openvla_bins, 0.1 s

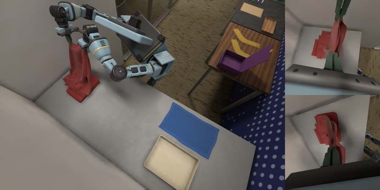R -553 -401 992, -3 67 75, 52 -63 58, 3. L -433 -338 958, -55 28 79, 53 -62 59, 4. Base. Camera 1907, 4 -43 -90

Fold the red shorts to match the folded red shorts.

128 128 129 128 128 128 9 128 128 129 128 128 128 0 128 128 128
